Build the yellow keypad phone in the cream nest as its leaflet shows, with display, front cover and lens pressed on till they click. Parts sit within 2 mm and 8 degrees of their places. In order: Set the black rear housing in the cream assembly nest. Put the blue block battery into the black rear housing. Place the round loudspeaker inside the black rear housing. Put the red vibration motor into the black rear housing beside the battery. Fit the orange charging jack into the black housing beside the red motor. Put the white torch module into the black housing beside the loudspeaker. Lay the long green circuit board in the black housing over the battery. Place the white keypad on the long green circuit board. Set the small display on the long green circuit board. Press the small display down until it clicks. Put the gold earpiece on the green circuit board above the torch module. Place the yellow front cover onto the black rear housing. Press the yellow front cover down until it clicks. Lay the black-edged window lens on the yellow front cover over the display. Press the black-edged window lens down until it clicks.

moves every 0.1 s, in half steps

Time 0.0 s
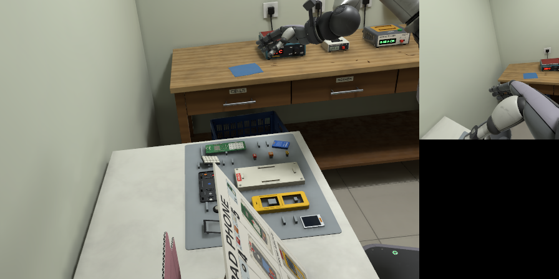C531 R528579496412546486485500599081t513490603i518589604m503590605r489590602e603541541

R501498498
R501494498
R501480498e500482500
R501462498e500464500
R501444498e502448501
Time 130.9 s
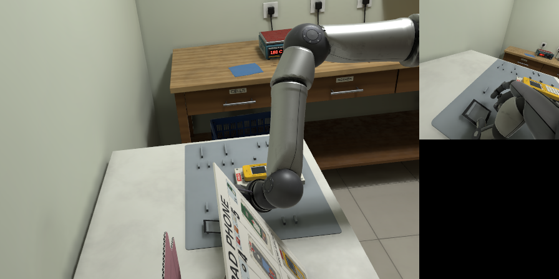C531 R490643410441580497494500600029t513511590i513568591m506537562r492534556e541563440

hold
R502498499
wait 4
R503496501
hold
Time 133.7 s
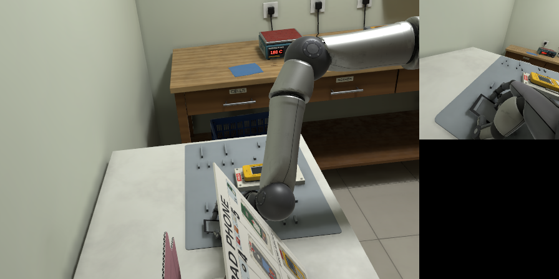C531 R486649410440580497494500600024t513514591i513563592m506537562r492534556e541568437

Rt500503499i501495498m500500497
Rt500504499i501494498r500500497
R502496499t500505499m500500497
R502490499m500500497r500500498
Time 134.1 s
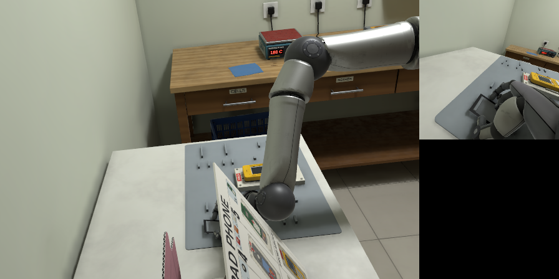C531 R486649410440580497494500600024t514514591i514563591m506537559r492534553e541568437

R502482499r500500498
R504474499m500500497r500500498
R504476499
R504482499m500500498r500500498
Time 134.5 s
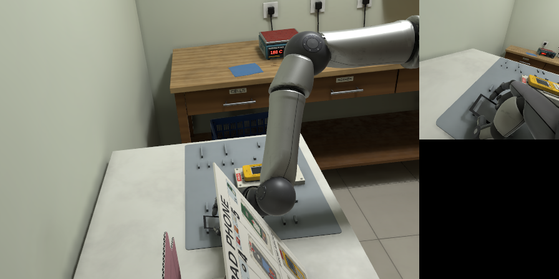C531 R487646409440580497494500600024t514514591i514563591m506537555r492534551e541566438

Rm500500498r500500498
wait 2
Rm500501499r500501499
R503496501
R505488502
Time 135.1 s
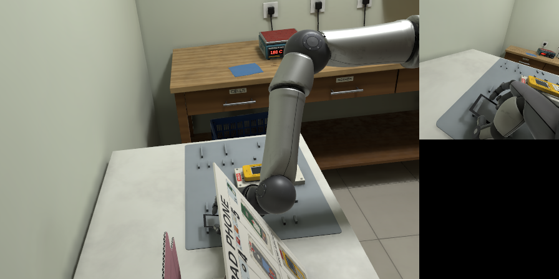C531 R487645410440580497494500600024t514514591i514563591m506538553r492535548e541565438

R508478510
R517472521499500498500r500501499
R527472537500500496500
R541474557502500493500
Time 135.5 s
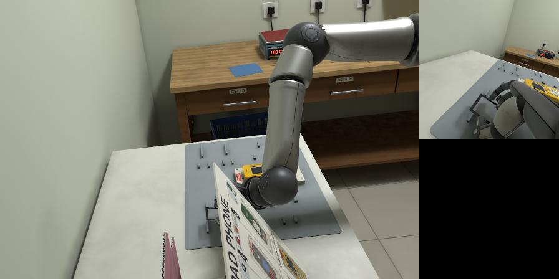C531 R489642412441580497494500600024t514514591i514563591m506538553r492536547e541562442

R553480576501500491500
R564484593501500487500
R570488604501500485500
R574490609502500484500e529470607
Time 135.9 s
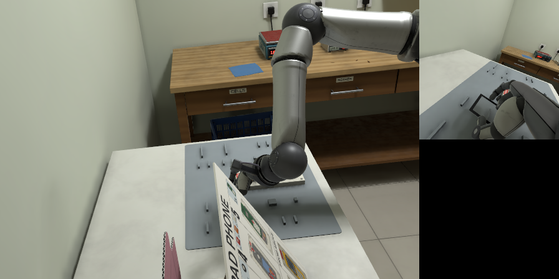C531 R498639426446584497494500600024t514514591i514563591m506538553r492536547e544555456

R574490609502500484500e536476610
R571492599502500484500
R563496589501500487500
R552502572502500489500
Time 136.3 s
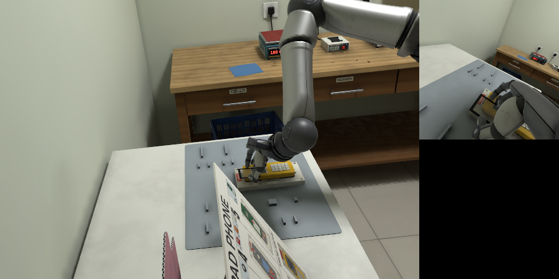C531 R510638443453588497493500600024t514514591i514563591m506538553r492536547e550551472

R541506555501500491500
R527510537
R518512523
R509510512
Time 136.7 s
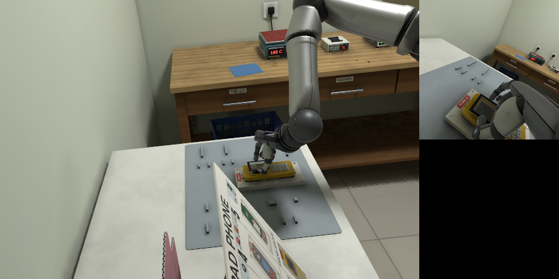C531 R516640451457590497493500600024t514514591i514563591m506538553r492536547e554551479

hold
hold
hold
hold
R501502497
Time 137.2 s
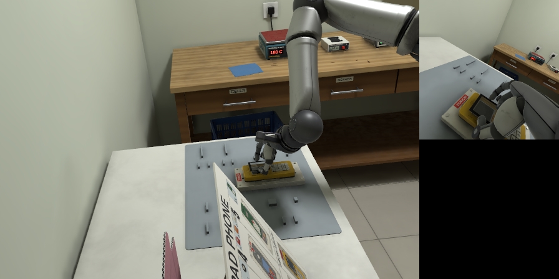C531 R516641451457590497493500600024t514514591i514563591m506538553r492536547e554552480

R501506497
R501508497
hold
R502504499
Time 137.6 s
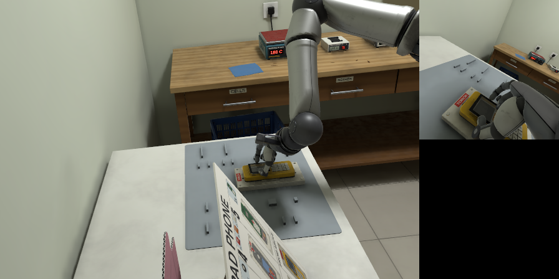C531 R516642451457590497493500600024t514514591i514563591m506538553r492536547e554552479

R502504499
hold
hold
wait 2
Rt500503499i500497499
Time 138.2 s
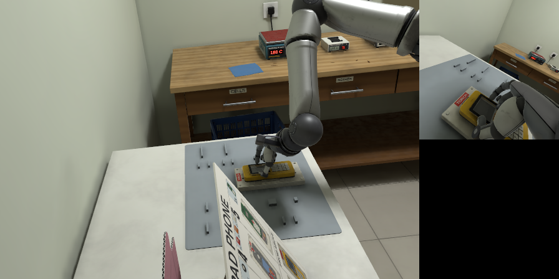C531 R516642451457590497493500600024t514514591i514563591m506538553r492536547e553553479

Rt500499500i500499500
Rt499498500i500502500
Rt499497500i500503500
Ri500504500m500500501r500499501
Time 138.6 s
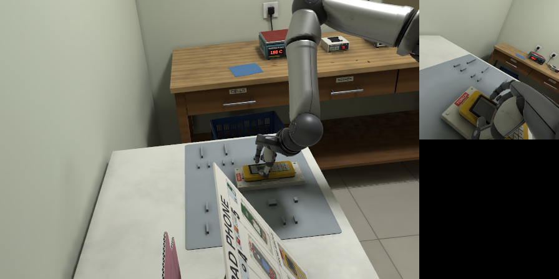C531 R516642451457590497493500600027t513512591i514565591m506538553r492536547e553553479

Rt500499500m500499505r500499504
R501494497m500498506
R501488497m500499506r500499505
R508476499i499500500m500500505r500499505
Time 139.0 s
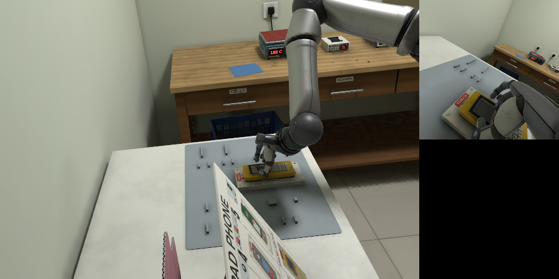C531 R516641451457590497493500600028t513511591i514567591m506536559r492534552e553552479

R520462501
R524462501
R520472501
hold
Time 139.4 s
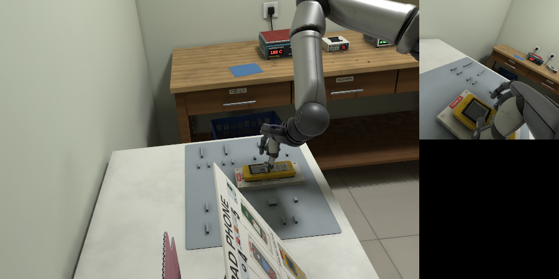C531 R519637452457590497493500600028t513511591i513567591m506537562r492534555e556549482

R502494499500500500500
hold
hold
R497506499500500494500t500504500i500496500
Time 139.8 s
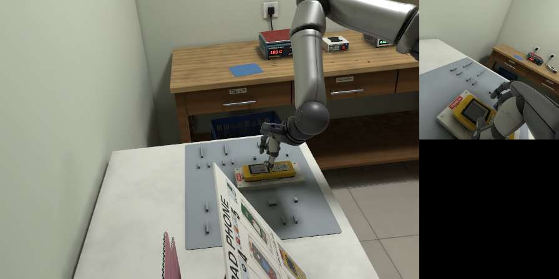C531 R519636452457590497493500600028t513511591i513567591m506537562r492534555e557549482

R493512498501502487500t501513500i501488500
R490518495501502480500t501508500i501497500
R488518496502502478500t500503499i500498499m500500499r500500499
R488518496502502478500t500500499i500496500m500500501r500500501
